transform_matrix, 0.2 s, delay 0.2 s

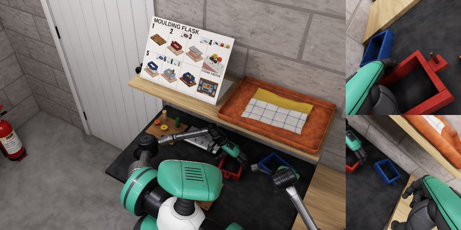R 403 -218 1085, 0 0 -100, 99 16 0, 32, tips 15 14 124, 15 79 125, 6 44 74, -10 40 66, -21 39 60. L 578 80 807, 1 0 -100, -25 97 0, 96, tips 15 26 115, 21 -121 115, 4 -120 117, -13 -120 114, -28 -110 98. Base. Camera -370 -382 2186, 53 47 -70, 63 -78 -4
right matrix: -0.164 0.986 -0.004 0.403 0.986 0.164 0.003 -0.218 0.003 -0.004 -1.000 1.085; gripper: 0.032; thumb: 0.015 0.014 0.124; index: 0.015 0.079 0.125; middle: 0.006 0.044 0.074; ring: -0.010 0.040 0.066; little: -0.021 0.039 0.060
left matrix: -0.968 -0.252 0.006 0.578 -0.252 0.968 0.001 0.080 -0.006 0.000 -1.000 0.807; gripper: 0.096; thumb: 0.015 0.026 0.115; index: 0.021 -0.121 0.115; middle: 0.004 -0.120 0.117; ring: -0.013 -0.120 0.114; little: -0.028 -0.110 0.098
base: 0.000 0.000 0.000

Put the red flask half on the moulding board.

right matrix: -0.164 0.986 -0.004 0.402 0.986 0.164 0.003 -0.218 0.003 -0.003 -1.000 1.085
left matrix: -0.968 -0.252 0.005 0.578 -0.252 0.968 0.002 0.080 -0.006 0.001 -1.000 0.807; thumb: 0.015 0.018 0.121; index: 0.021 -0.120 0.115; middle: 0.004 -0.118 0.118; ring: -0.013 -0.116 0.116; little: -0.027 -0.096 0.106
